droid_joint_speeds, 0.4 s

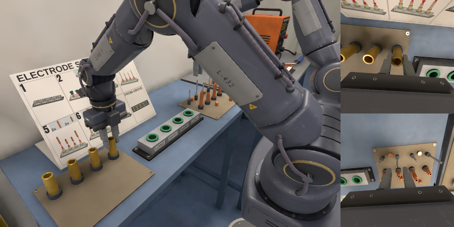R joints -10 38 -7 77 -17 67 11, 549 -206 141, 0 0 -100, 0 -100 0, 26. L joints 11 39 3 84 -26 57 5, 528 305 62, -1 0 -100, 0 -100 0, 25. Torso joints 528. Base. Camera 73 574 448, 55 -67 -50, -77 -64 0

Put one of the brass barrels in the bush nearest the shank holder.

[0.00, 0.00, 0.00, 0.00, 0.00, 0.00, 0.00, 0.76, -0.17, -0.20, 0.04, -0.02, 0.05, 0.28, 0.09, 0.90, 0.000, 0.000, 0.000, 0.000]
